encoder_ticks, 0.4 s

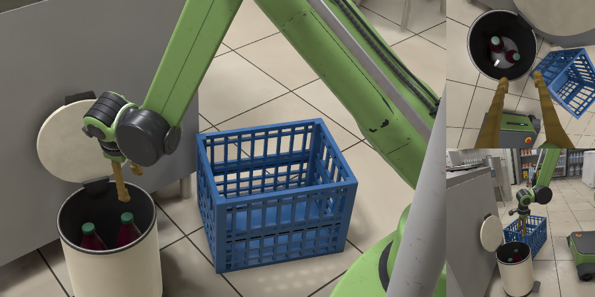R joints -24 50 156 -15 84 -9, 704 218 482, 18 -20 -96, 53 -80 27, 58. Torso joints 7. Camera -232 661 1457, 60 -46 -65, -60 -80 1
1779,2614,3818,1874,3005,1942,58,7

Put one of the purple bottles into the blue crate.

1841,2682,3861,2009,2953,2019,58,7
